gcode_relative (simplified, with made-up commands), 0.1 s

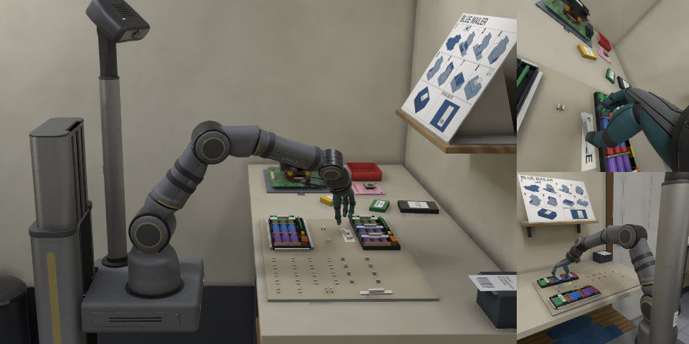R 562 161 57, 4 7 -100, 57 82 8, 38, tips 13 14 104, 20 64 105, 5 65 106. Base. Camera 264 -1561 668, 3 96 -27, 100 -3 1

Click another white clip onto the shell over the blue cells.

G91 G1 X0.3 Y0.0 Z-0.7
